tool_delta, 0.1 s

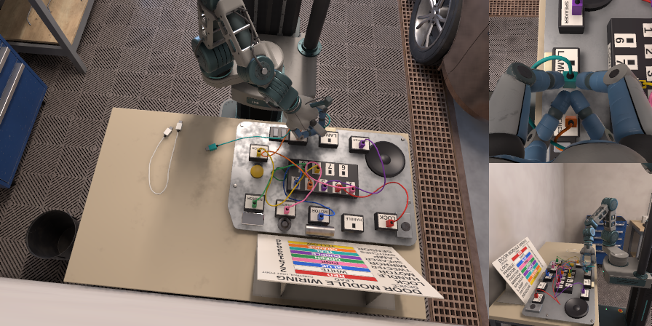R 240 962 510, 58 81 -6, -64 41 -65, 13, tips 0 -23 155, 21 0 156, 0 9 151, -9 0 151. Base. Camera 1074, 1 93 38, 100 -1 0

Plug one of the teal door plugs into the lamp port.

R500500500500500500487t500517492i474500485m500488493r512500492 B500500500
